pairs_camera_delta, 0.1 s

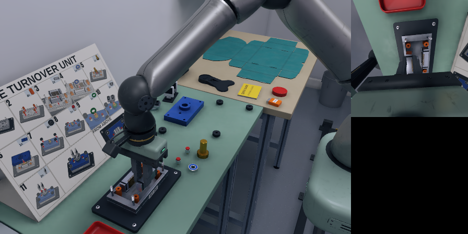R -77 144 758, -1 84 55, -88 -27 40, 15. Base. Camera 1467, 1 -84 -54

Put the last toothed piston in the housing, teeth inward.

position x=+1 y=+10 z=+7 rotation rx=+0.1 ry=+0.0 rz=-0.1 grip=-15 | base forward=+0 left=+0 turn_left=+0.0
